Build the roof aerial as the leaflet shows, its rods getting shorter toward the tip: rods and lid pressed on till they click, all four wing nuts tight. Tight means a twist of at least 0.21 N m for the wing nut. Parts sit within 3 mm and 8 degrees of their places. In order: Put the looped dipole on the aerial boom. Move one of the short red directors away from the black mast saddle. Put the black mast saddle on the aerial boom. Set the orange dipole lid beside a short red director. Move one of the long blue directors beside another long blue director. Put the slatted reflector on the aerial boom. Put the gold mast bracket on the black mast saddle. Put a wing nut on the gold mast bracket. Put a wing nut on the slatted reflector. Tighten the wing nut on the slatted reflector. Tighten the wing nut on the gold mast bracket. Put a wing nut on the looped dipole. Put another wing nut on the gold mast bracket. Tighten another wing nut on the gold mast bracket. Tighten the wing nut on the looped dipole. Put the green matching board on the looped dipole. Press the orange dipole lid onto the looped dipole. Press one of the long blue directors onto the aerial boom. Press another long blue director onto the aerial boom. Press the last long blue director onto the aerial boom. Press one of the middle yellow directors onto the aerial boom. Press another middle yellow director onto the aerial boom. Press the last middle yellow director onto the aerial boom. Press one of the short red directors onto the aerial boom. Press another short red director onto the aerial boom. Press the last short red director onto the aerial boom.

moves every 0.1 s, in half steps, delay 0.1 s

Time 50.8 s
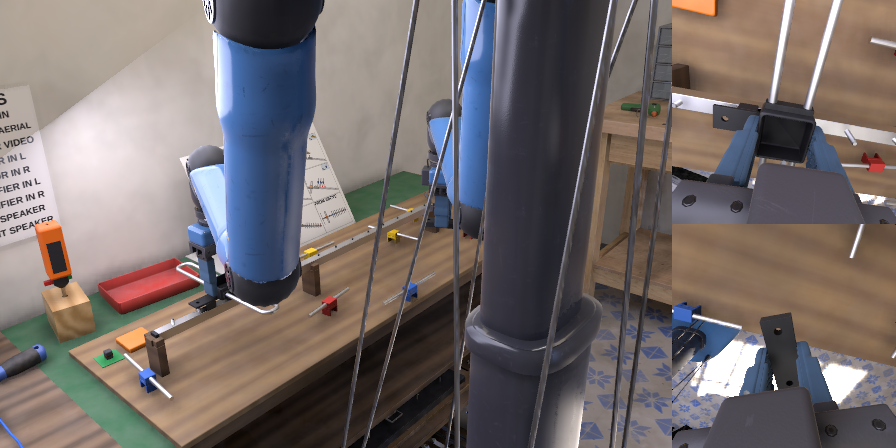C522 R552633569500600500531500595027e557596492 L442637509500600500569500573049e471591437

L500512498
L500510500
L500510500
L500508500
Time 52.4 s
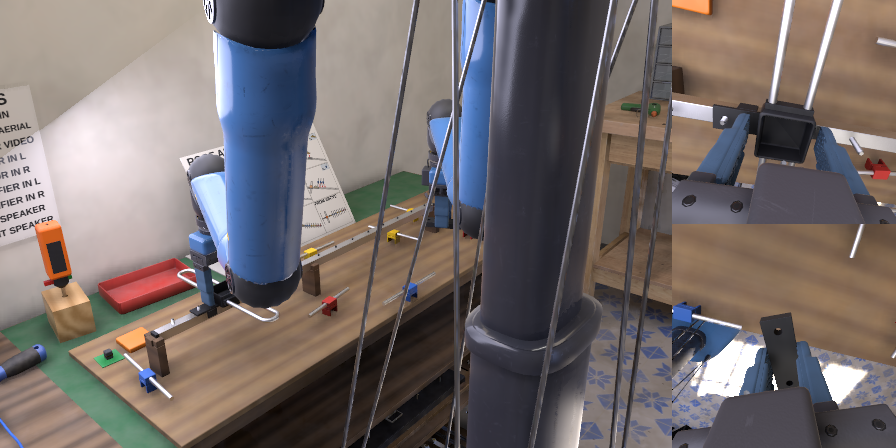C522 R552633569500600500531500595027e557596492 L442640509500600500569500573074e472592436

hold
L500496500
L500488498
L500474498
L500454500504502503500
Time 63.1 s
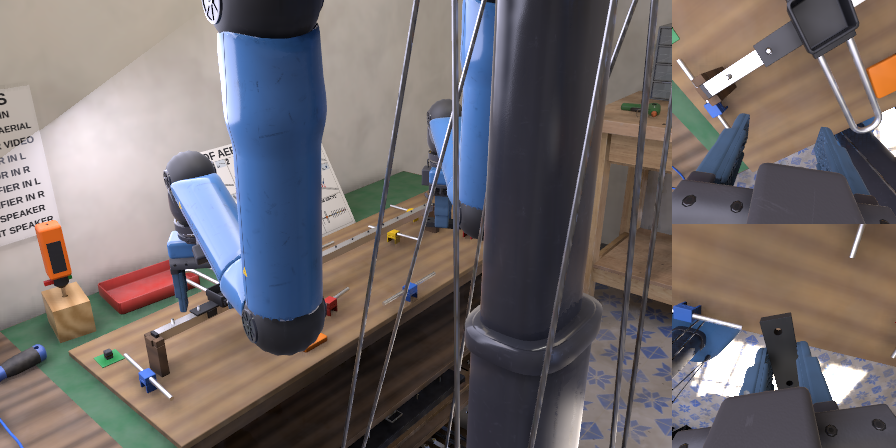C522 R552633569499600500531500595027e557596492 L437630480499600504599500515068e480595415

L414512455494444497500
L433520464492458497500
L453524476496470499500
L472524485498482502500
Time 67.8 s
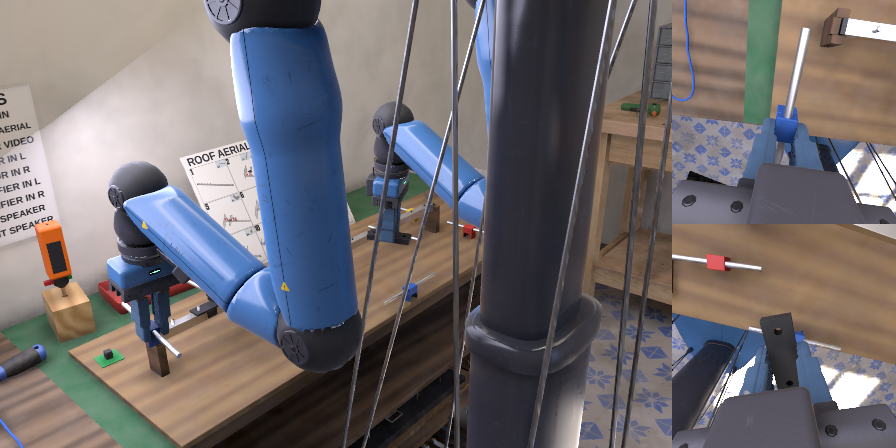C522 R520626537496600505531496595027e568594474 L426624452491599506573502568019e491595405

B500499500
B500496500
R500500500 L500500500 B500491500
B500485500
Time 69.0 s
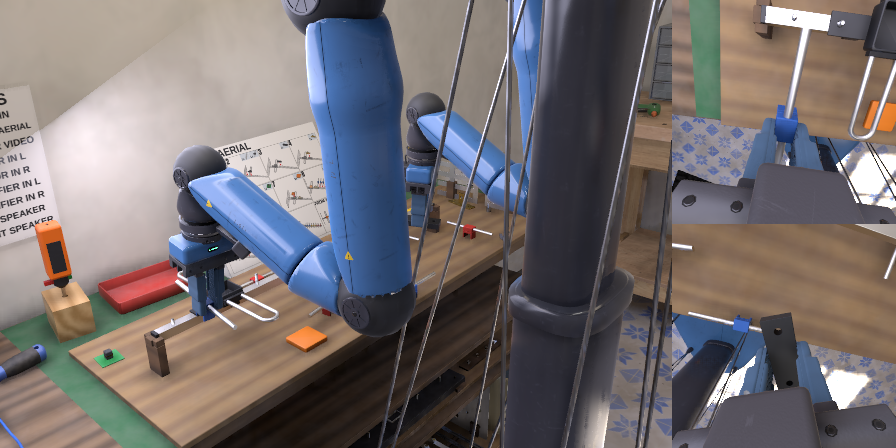C522 R539626556496600505531496595027e586594492 L445624471491599506573502568019e508595423

B500451500
B499448501
B499445501
B500444500
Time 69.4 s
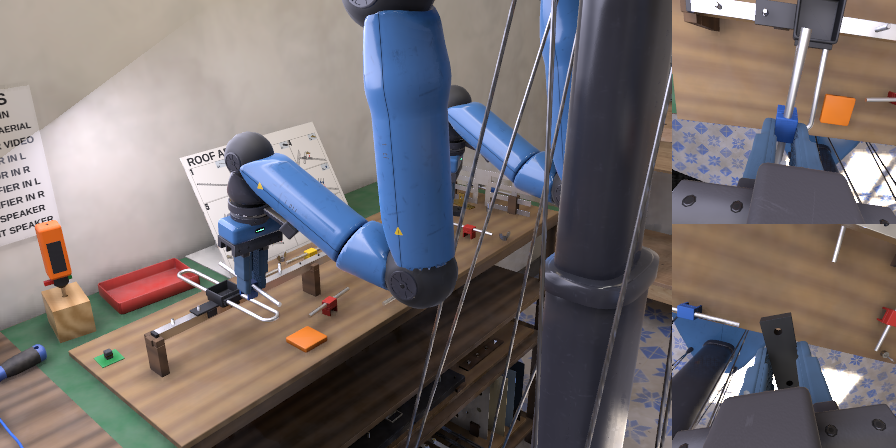C522 R555626572496600505531496595027e601594507 L460624487491599506573502568019e524595438

B500442500
B500441500
B500440500
B500441500
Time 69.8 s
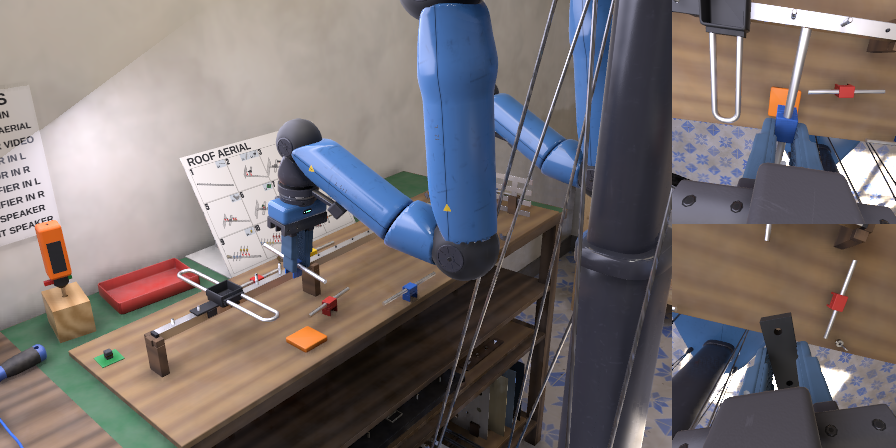C522 R573626591496600505531496595027e619594526 L479624506491599506573502568019e542595457

B500441500
B500441500
B500442500
B499444500
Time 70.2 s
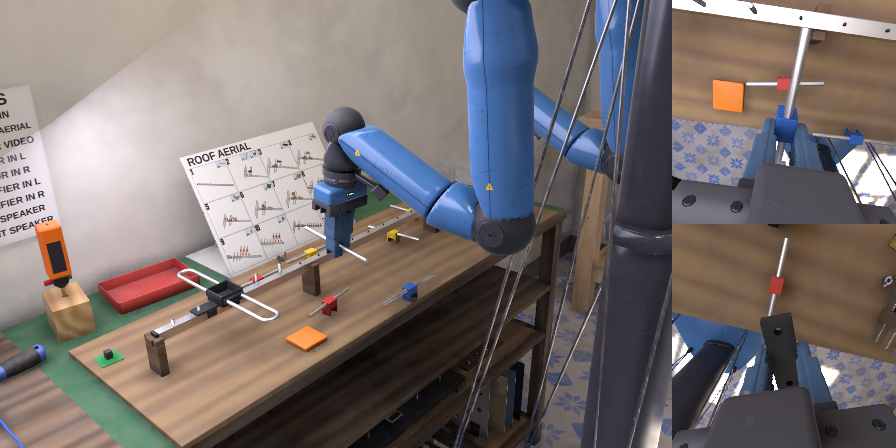C522 R591626610496600505531496595027e637594545 L497624525491599506573502568019e560595476

B499445500
B500447500
B500450501
B500453501
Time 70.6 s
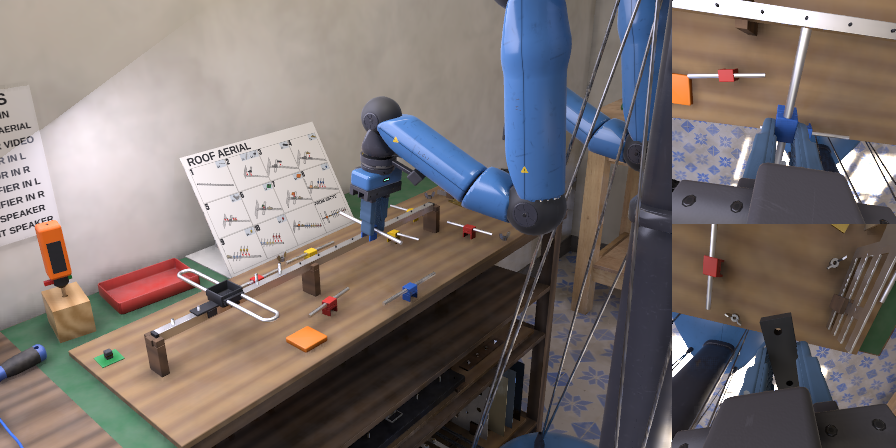C522 R608626627496600505531496595027e654594562 L514624543491599506573503568019e577595493

B500456500
B500459500
B500463500
B500467500
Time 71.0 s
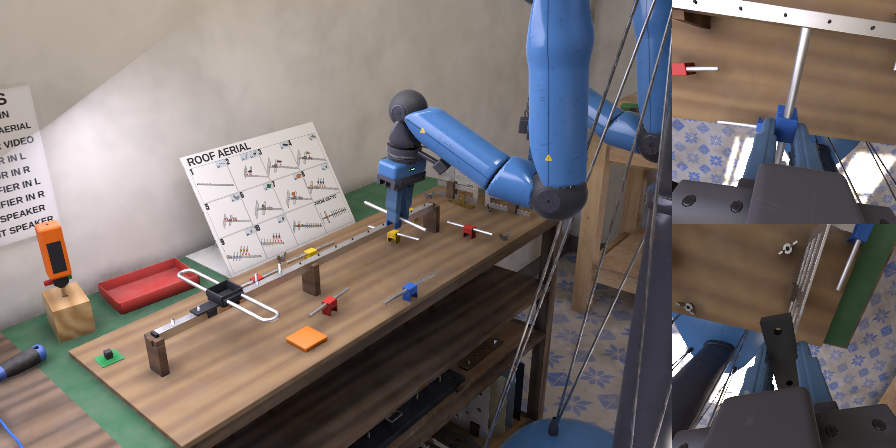C522 R621626641496600505531496595027e668594577 L527624556491599506573503568019e591595508

B500471500
B500476500
B500480500
L498500498500500498500 B500485500
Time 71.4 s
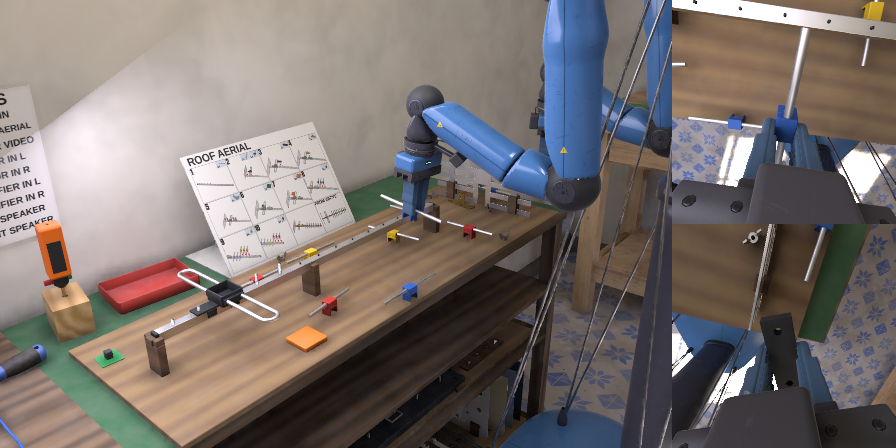C522 R630626650496600505531496595027e677594586 L536624565491599506573503568019e600595517

L498500498 B500490500
B500495500
hold
hold
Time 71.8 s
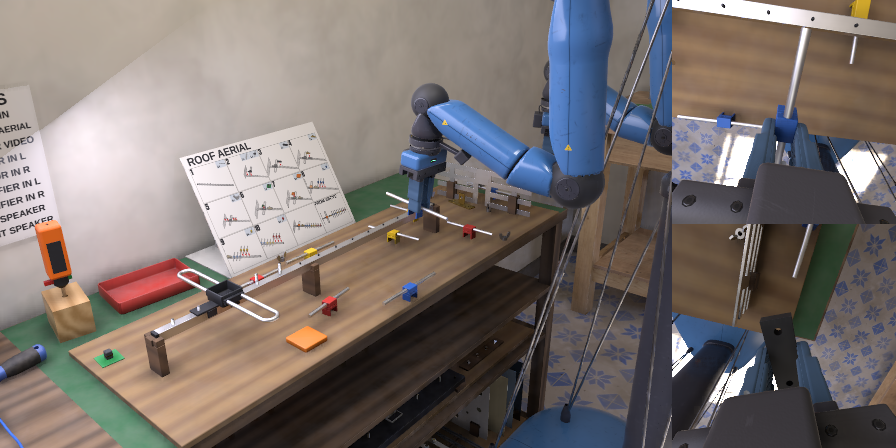C522 R633626653496600505531496595027e681594590 L538624568492599506573502568019e603595521

hold
hold
hold
hold
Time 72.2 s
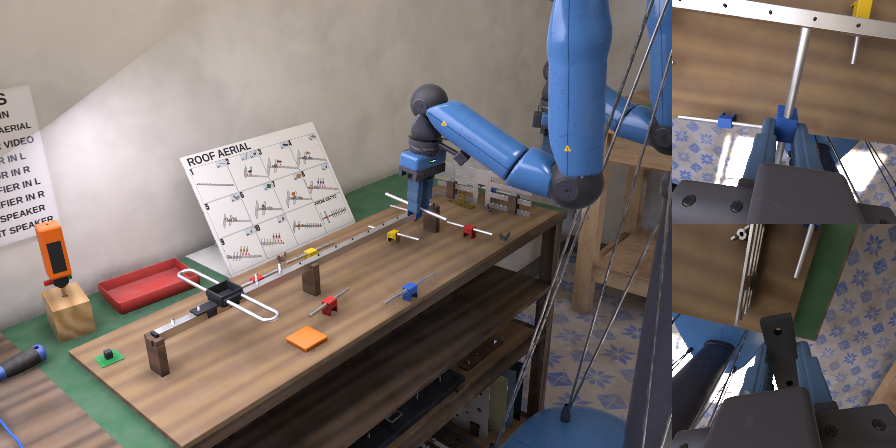C522 R632626652496600505531496595027e681594590 L538624567492599506573502568019e603595521

L502512500498500498500
L504526501497500495500
L504544503495500493500
L504560503493500493500
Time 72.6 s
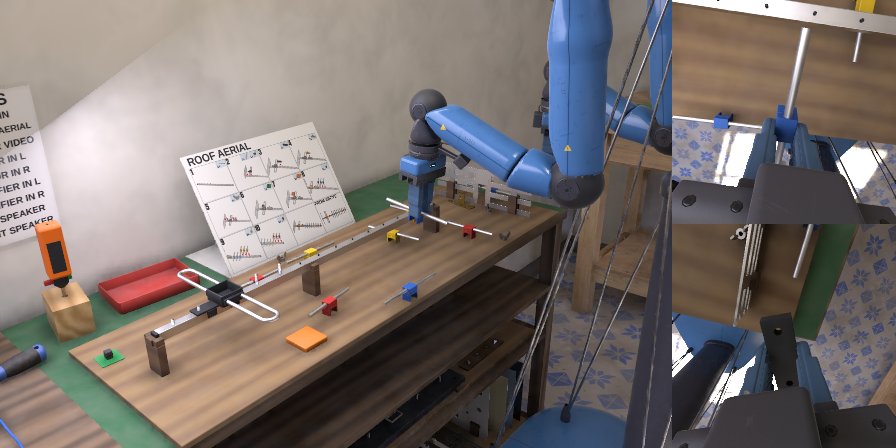C522 R632626653496600505531496595027e681594590 L539628568494600504573501568019e603595521

L504574503495500493500
L504582503497500493500
L502576500
L500562500498500500500
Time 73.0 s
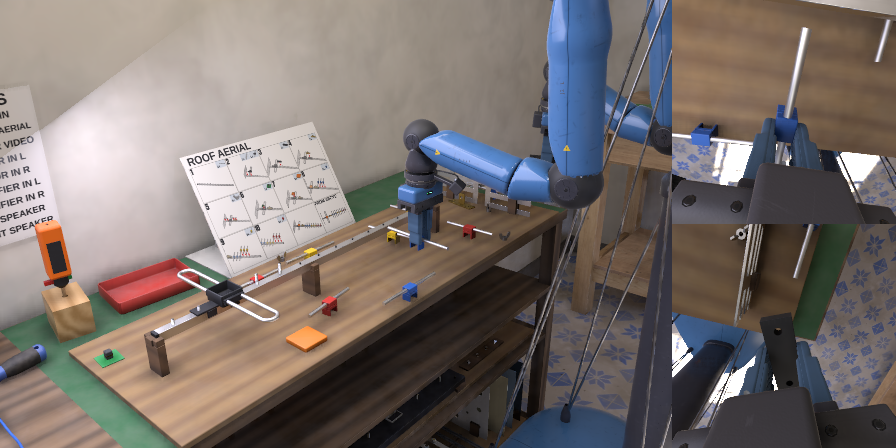C522 R632626653496600505531496595027e681594590 L539645568500600500573500568019e603595521

L502544498
L500528498
hold
L500502500
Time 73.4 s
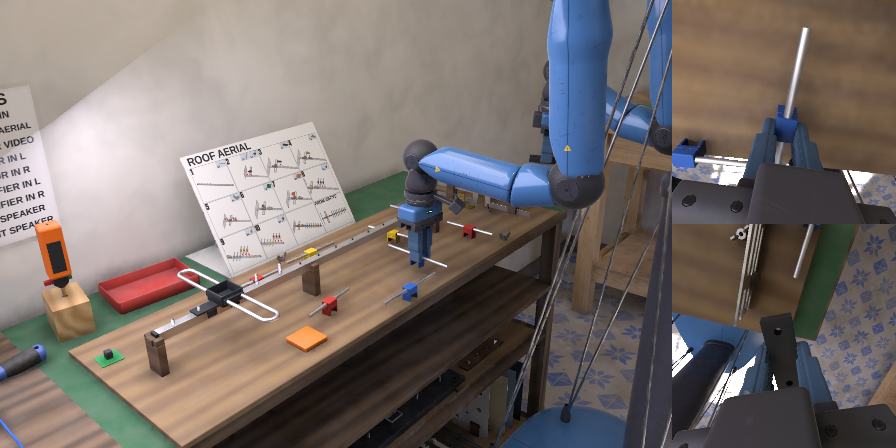C522 R632626653496600505531496595027e681594590 L539654568500600499573500568019e603595520

hold
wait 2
L500502500
L500504500
L500506500
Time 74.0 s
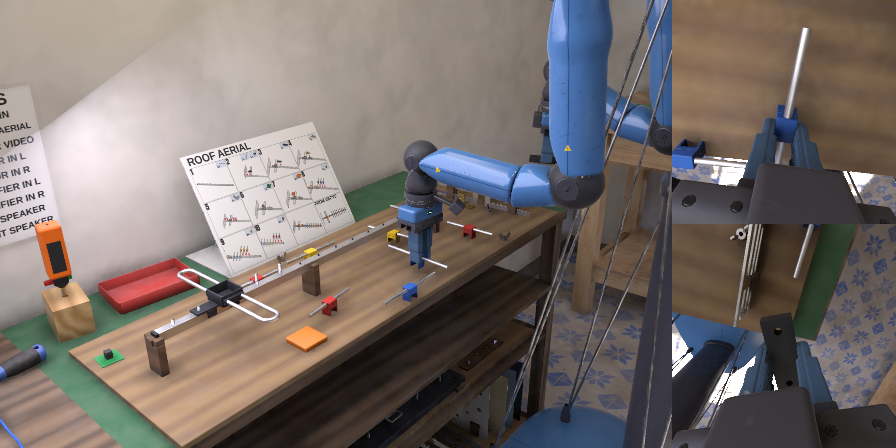C522 R632626653496600505531496595027e681594590 L539654568500600499573501568019e603595520

L500508500
L498508500502500500500
L498508500
L500508500
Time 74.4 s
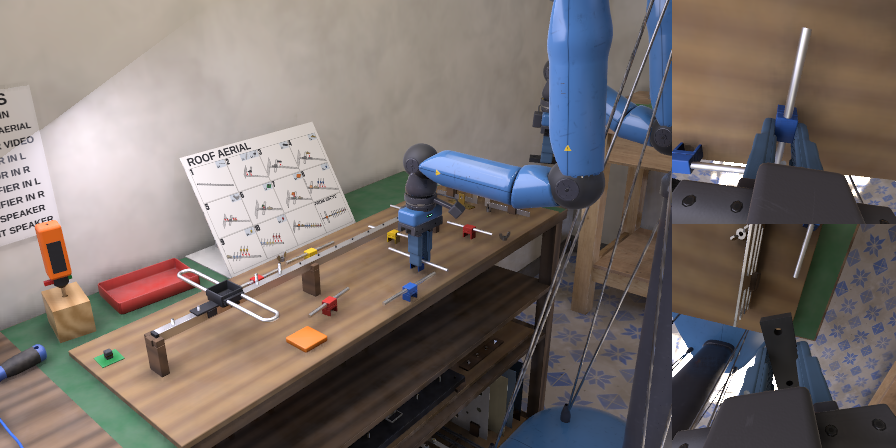C522 R632626653496600505531496595027e681594590 L539656568500600500573500568019e603595520

L502506500
hold
L500500500
hold
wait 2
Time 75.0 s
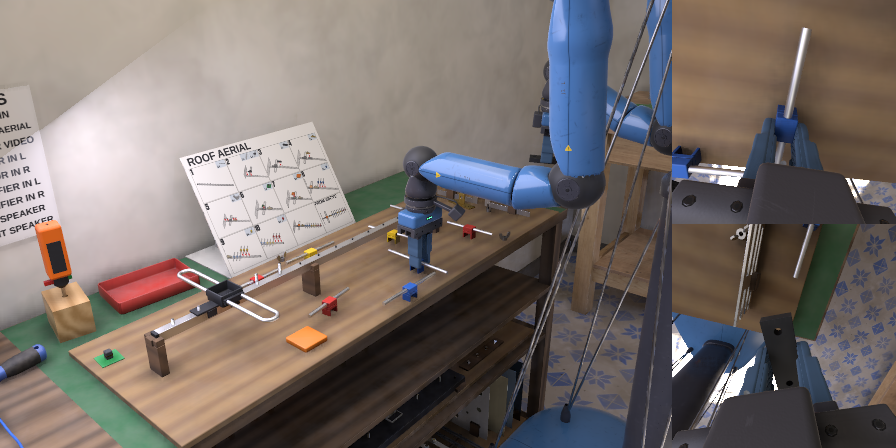C522 R632626653496600505531496595027e681594590 L539657568500600500573500568019e603595520

hold
hold
L500500500500500500515
L500500500500500500512
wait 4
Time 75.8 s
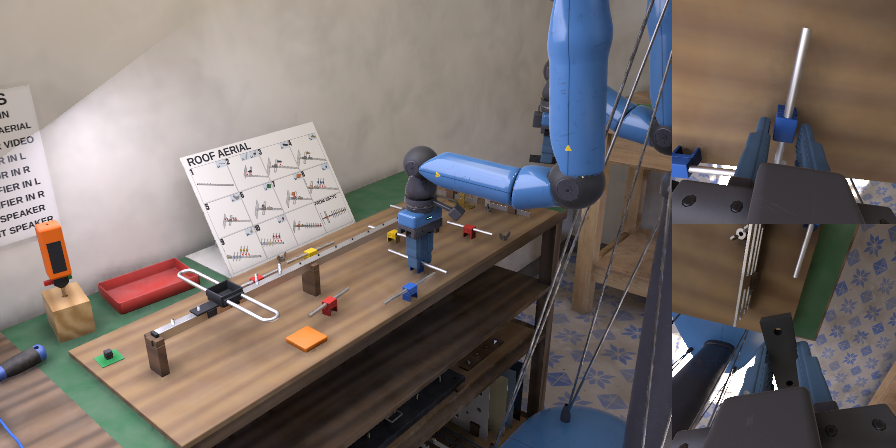C522 R632626653496600505531496595027e681594590 L539657568500600500573500568031e603595520

R504500503 L500492500
R512504510 L500476500502500500500
R521508520498500498500 L500452502503500505500
R529514529496500497500 L499418504505500509500
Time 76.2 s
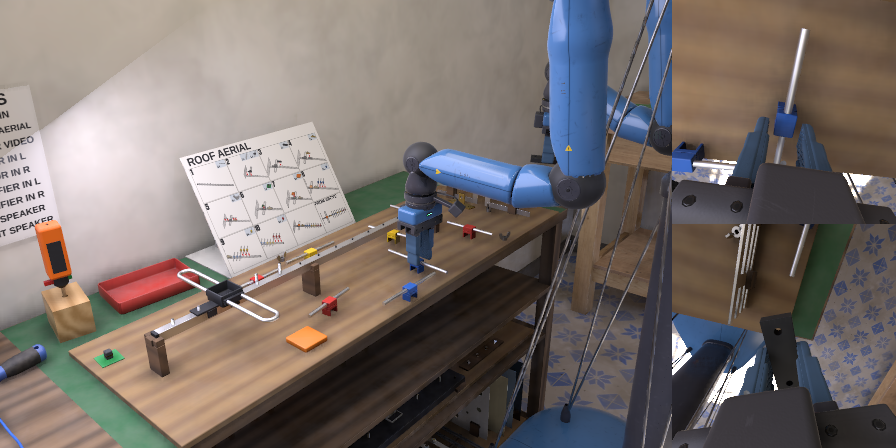C522 R634627654496600505531497595027e680594589 L539653568499600501573500568031e604595520

R535520534496500497500 L504398513507500509500
R535522534497500495500 L516400535509500508500
R529520529497500495500 L532414562511500508500
R517516519497500495500 L544430587513498506500
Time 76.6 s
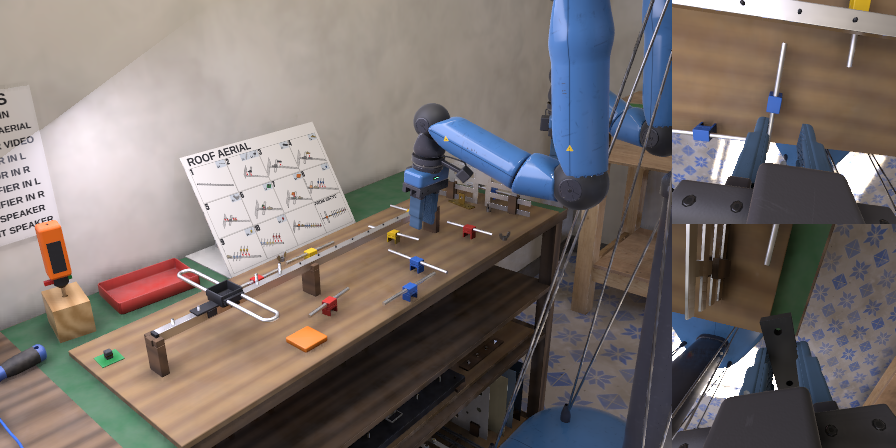C522 R641631661499600501531499595027e676594591 L541632574492599507573501568031e604595519

R507512509 L553440605516498503500
R502506502498500500500 L556442609516500501500
L558442609516500499500
L558442611517500497500
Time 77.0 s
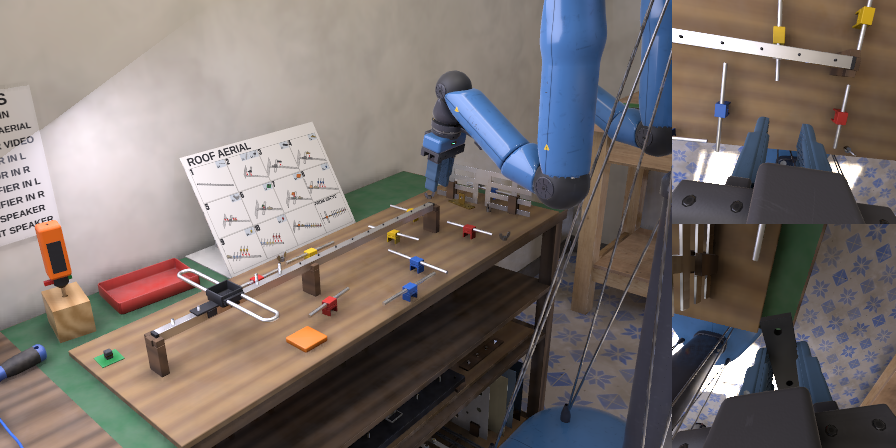C522 R643633663500600500531500595027e674595593 L553619596489598518573496569031e598595522

L558444611517500497500
L560444610517500495500
L560442612517500495500
L560442612517500495500
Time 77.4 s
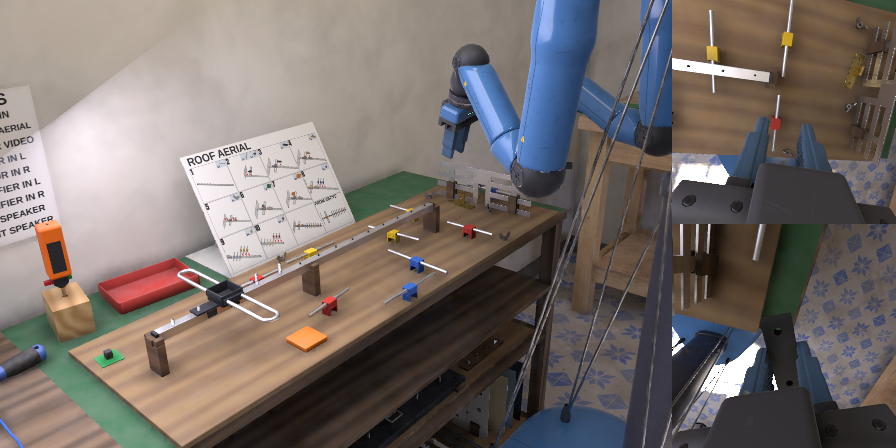C522 R643633663500600500531500595027e674595593 L566606620491595529572486568031e591595537

L560442610515500493500
L560440610514500492500
L561440608511500494500
L561442608505500493500
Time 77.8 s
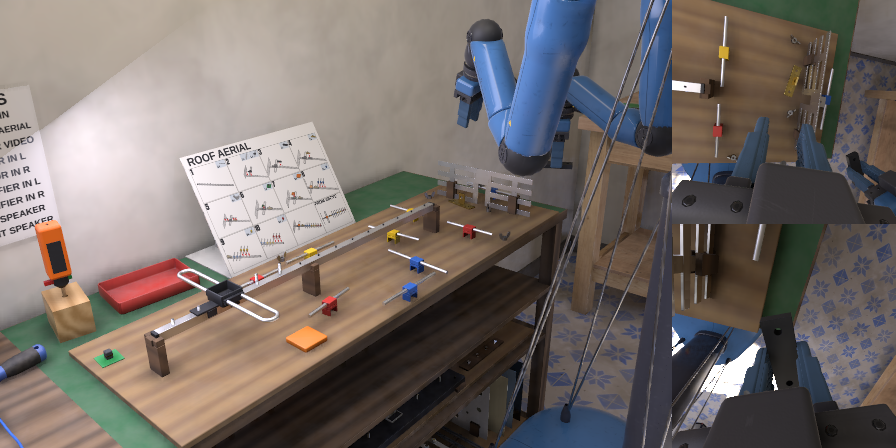C522 R643633663500600500531500595027e674595593 L579593644495592539571476566031e590591557

L559448604501500492500
L556456597497500493500
L547480579493500495500
L530524550489500496500
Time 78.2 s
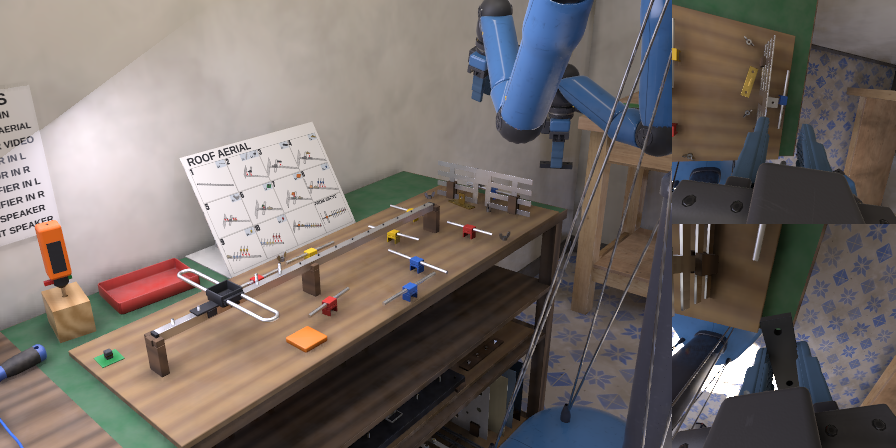C522 R643633663500600500531500595027e674595593 L591583666499592538570474567031e593580578

L514564523488500498500
L505588505488500498500
L500602498488500500500
L499606496488500500500
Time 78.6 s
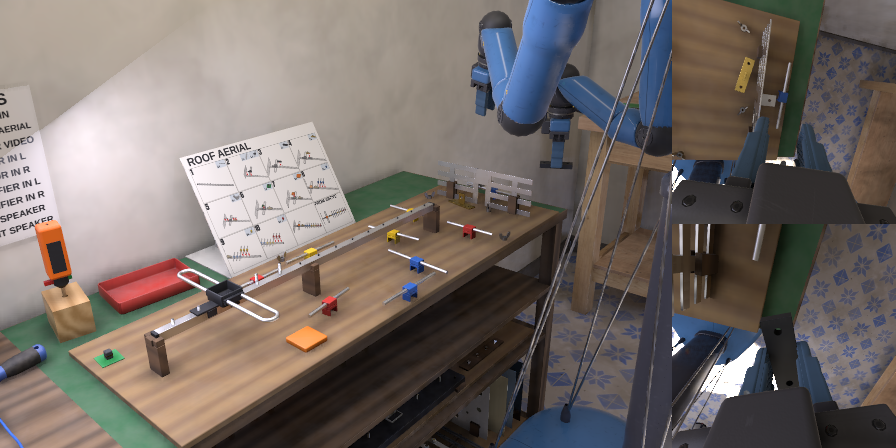C522 R643633663500600500531500595027e674595593 L594598670500596529569479569031e594577582

L501606496488500500500
L501604496488500500500
L503592496482500499500
L501568492470500499500
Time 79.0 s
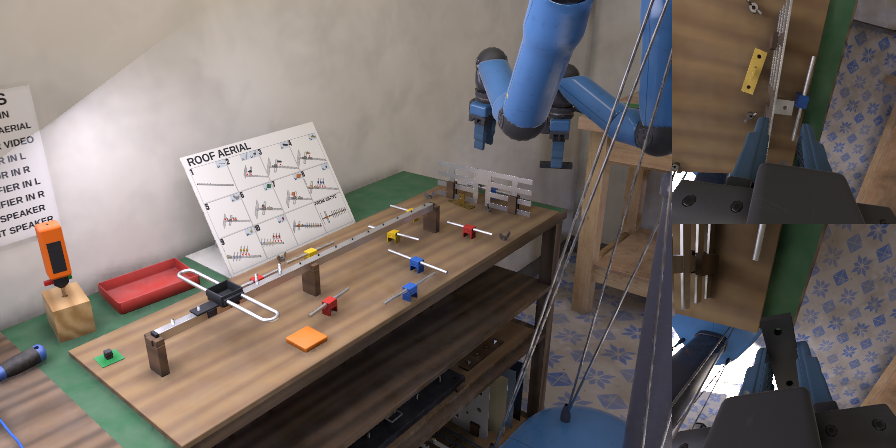C522 R643633663500600500531500595027e674595593 L594622669500598518569487571031e594579580

L499540492465500500500
L499516494480500501500
hold
hold
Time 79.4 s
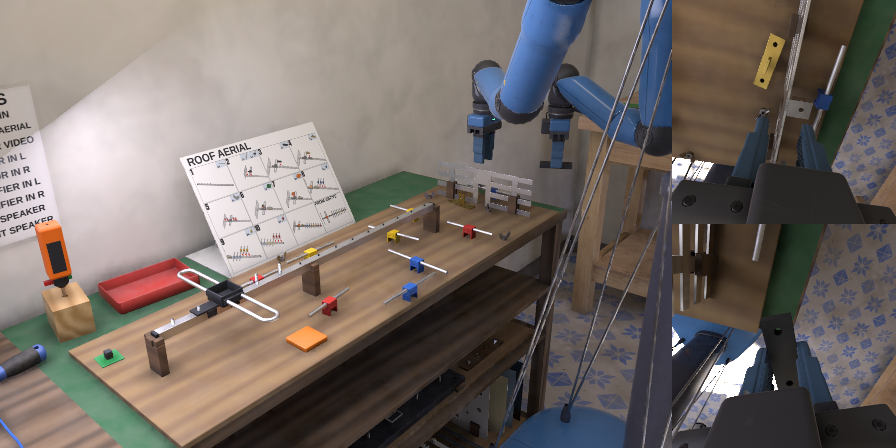C522 R643633663500600499531500595027e674595593 L594630668500600500569500572031e594572588

hold
L500500498
L500502500500500500495
L500508500
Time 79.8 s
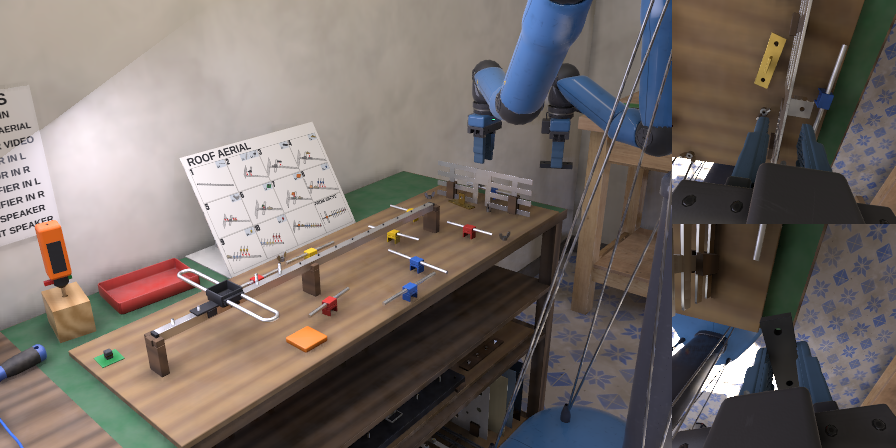C522 R643633663500600500531500595027e674595593 L594630668500600500569500572031e594572588

L502518500
L502534498
L500546498
L500542498
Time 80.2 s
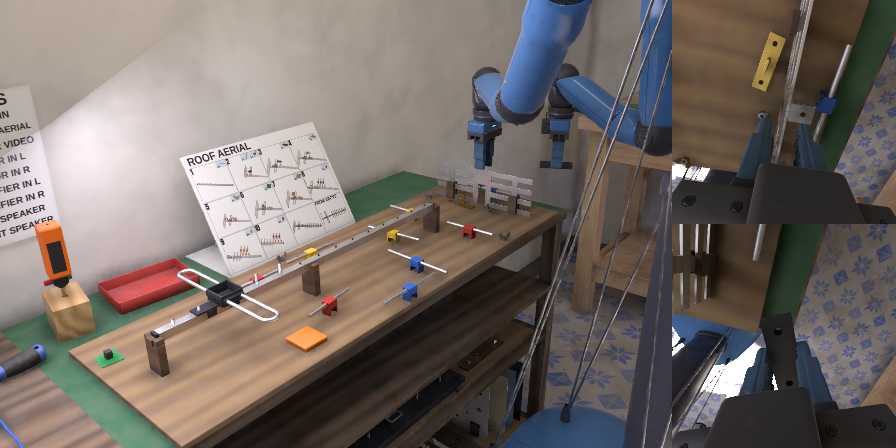C522 R643633663500600500531500595027e674595593 L595635668500600500569500572026e594572588

L500530500
L500516500
L500504500
hold
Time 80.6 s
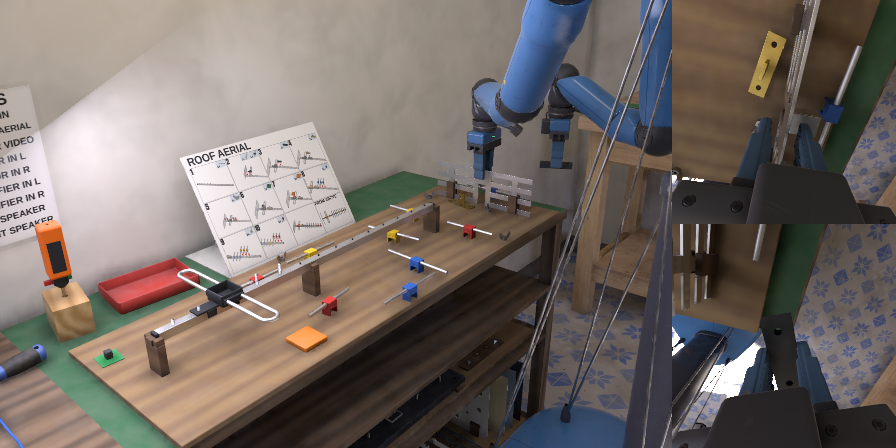C522 R643633663500600500531500595027e674595593 L595641668500600500569500572026e594572589

hold
L500498500500500500474
hold
L500500500
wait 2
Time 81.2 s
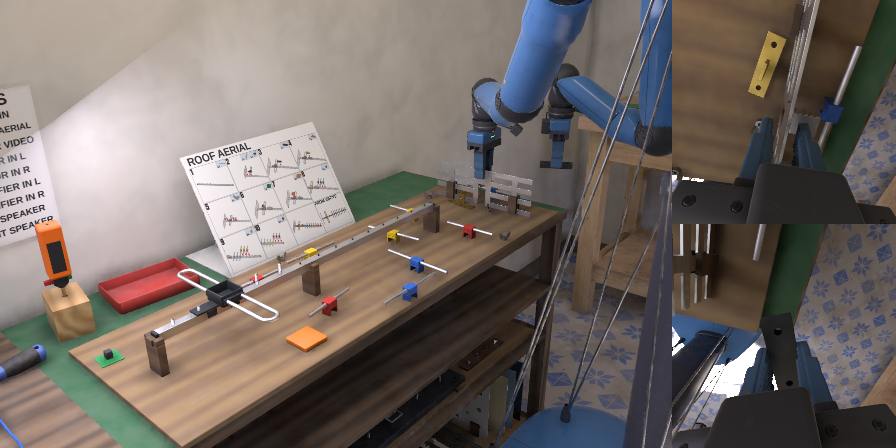C522 R643633663500600500531500595027e674595593 L595641668500600500569500572016e594572589

hold
hold
R498498498500492500500 L500490500
R495498493500482500500 L500480500
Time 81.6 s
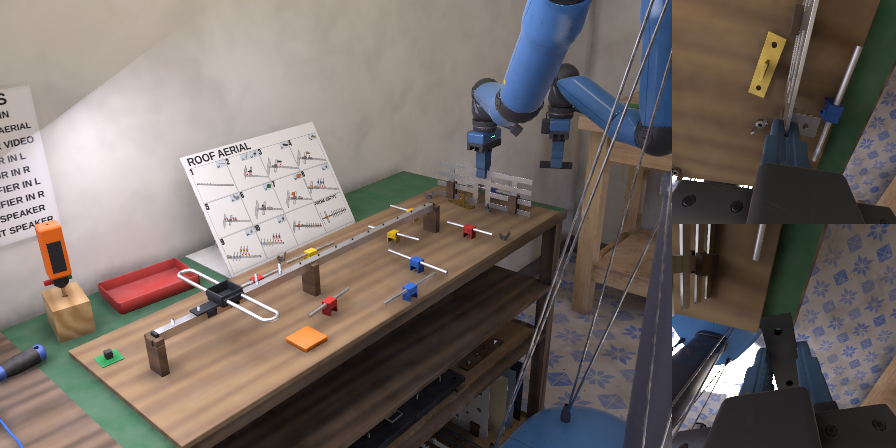C522 R643633663500600500531500595027e674595593 L594641668500600500569500572003e594572589

R490496488502466498500 L500464500
R485492483502450498500 L500450498
R480490476502434500500 L500434498
R475490471502422500500 L500424498
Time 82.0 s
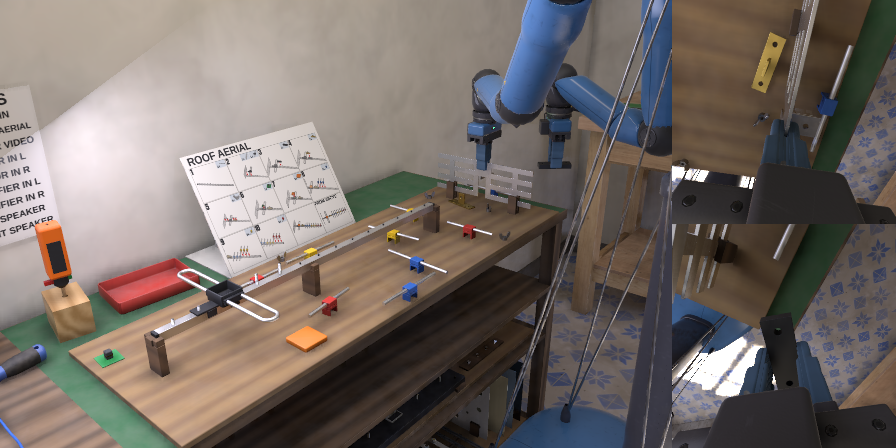C522 R641632661501600501506499600027e676594592 L594634668500600500569500572003e594572588

R475494471502420500500 L488420488504500501500
R476498474500424502500 L471422471508502503500
R479502478498436502500 L444442446513502508500
R483504483498452500500 L420464425514500511500
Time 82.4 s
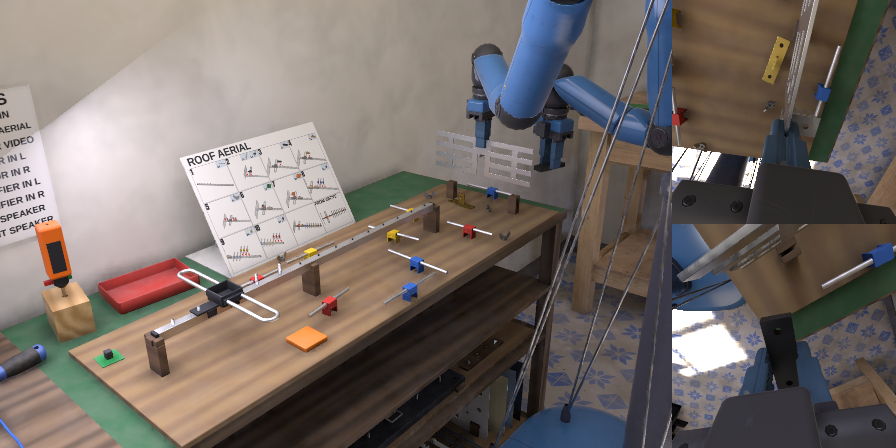C522 R635631655500600502449498586027e679594590 L592617665499600504570498571003e593575585

R488508488498470498500 L410478411516498513500
R495508493498484498500 L406480409516498515500
R498506498 L406482409513498517500
L406482409511498518500
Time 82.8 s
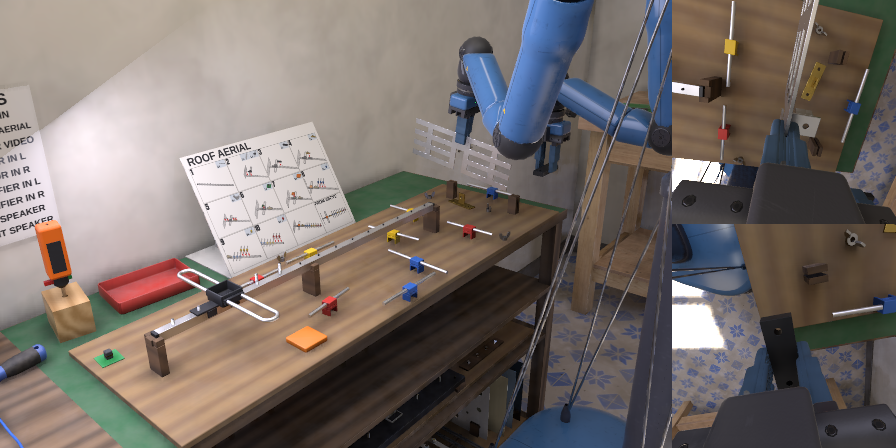C522 R633633652500600500428500570027e680594591 L573610647490598516570495571003e589587566

L406482407509498518500
L407482405505498517500
R500498500500500500500 L405482404499498516500
L403480404497498516500
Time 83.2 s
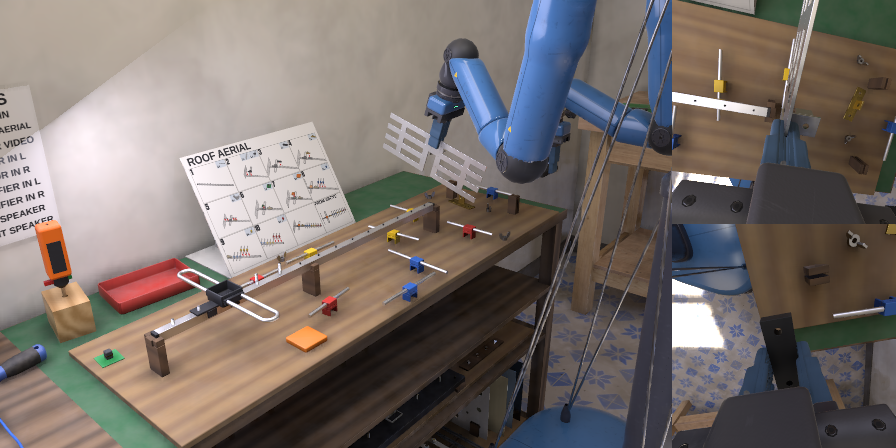C522 R633633652500600500428500569027e680594591 L553606627478595523569498572003e587593549

R500500500 L405482404495498515500
L407482405494498513500
L407480403494498511500
L407482403494498511500
